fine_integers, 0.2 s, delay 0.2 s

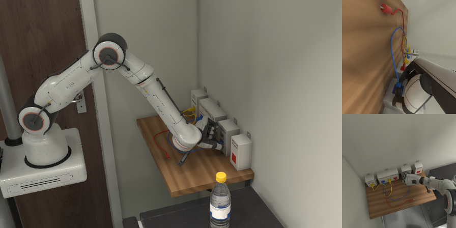R 754 -15 40, 83 3 -56, -2 100 3, 2, tips 24 50 154, 26 81 157, 9 64 89, -14 61 79, -31 59 72. Base. Camera 176 -1283 936, 24 85 -47, 95 -30 -4
75384,-1493,3983,-60,21609,383,175,2425,4974,15409,2574,8112,15673,921,6445,8904,-1433,6068,7945,-3114,5940,7226,0,0,0

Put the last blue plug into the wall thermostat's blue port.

75016,-1539,3730,13,21648,289,353,2417,4805,15412,2560,8263,15678,924,6448,8892,-1490,6076,7924,-3053,5940,7303,28,-5,0
